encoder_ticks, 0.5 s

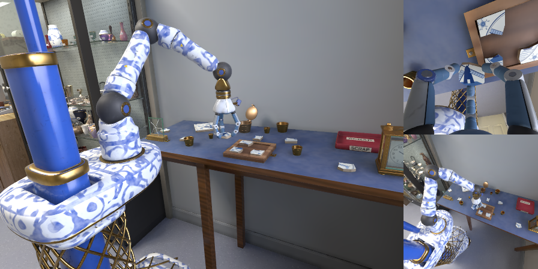R joints -9 38 -58 112 40 54 67, 396 -247 80, -1 0 -100, -73 -68 1, 49, tips 0 -32 147, 28 16 147, -29 16 146. Torso joints 528. Base. Camera -475 -696 399, 80 52 -31, 52 -85 -8
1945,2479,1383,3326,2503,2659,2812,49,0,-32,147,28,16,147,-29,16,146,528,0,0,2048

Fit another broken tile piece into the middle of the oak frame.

2162,2588,1490,3143,2522,2689,2627,34,0,-29,146,25,13,146,-24,15,145,528,0,0,2048
